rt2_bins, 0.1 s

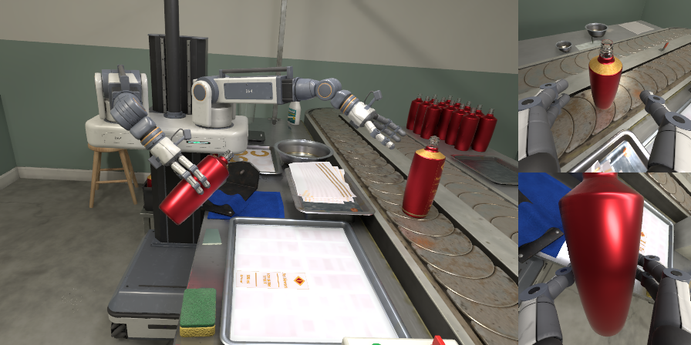R 531 172 151, 9 68 -72, 84 33 42, 72, tips 0 -45 145, 12 44 147, -12 44 147. L 411 717 270, 49 74 -46, 83 -55 0, 103, tips 0 61 146, 12 -59 147, -12 -60 147. Camera 1325 284 529, -92 5 -38, 3 100 7

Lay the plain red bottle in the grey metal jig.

0 118 131 125 118 126 137 140 128 128 128 128 128 128 128 128 128 128 128 128 128 128 128 45 128 128 128 128 128 128 128 128 128
